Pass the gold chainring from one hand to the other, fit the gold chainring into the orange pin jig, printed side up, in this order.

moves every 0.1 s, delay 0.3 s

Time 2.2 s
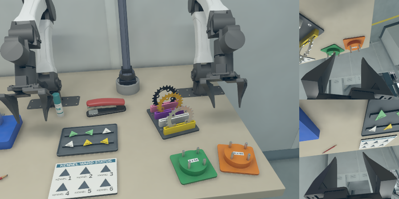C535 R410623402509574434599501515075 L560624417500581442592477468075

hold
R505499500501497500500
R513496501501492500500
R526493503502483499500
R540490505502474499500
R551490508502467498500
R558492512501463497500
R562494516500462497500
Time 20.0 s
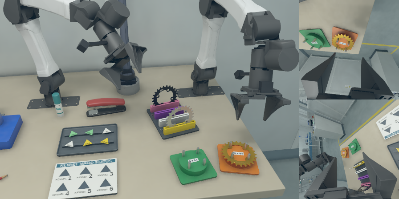C535 R484588404554559440430571505075 L572621399499594465600501499075

hold
hold
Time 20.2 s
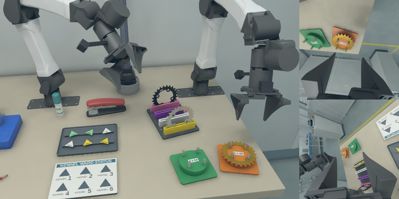C535 R484588404554559440430571505075 L572621399499594465600501499075

done
